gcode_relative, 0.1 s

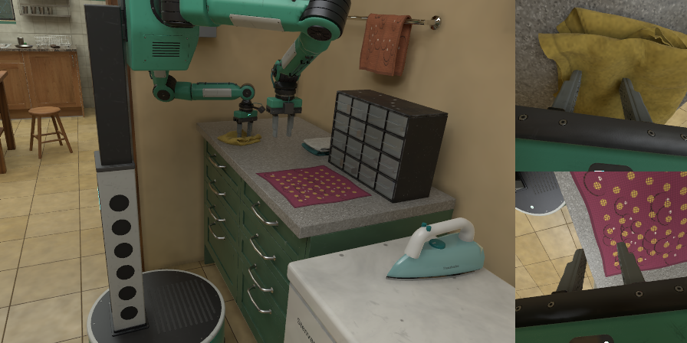R 414 -234 1100, 0 0 -100, 100 -7 0, 40. L 480 280 930, -4 -2 -100, -94 -34 5, 50. Base. Camera -186 -1394 1485, 38 85 -38, 92 -39 5

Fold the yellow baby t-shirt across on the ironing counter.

T2 G91 G1 X-3.1 Y0.3 Z0.0 A0.0 B0.0 C-0.5 S50.0
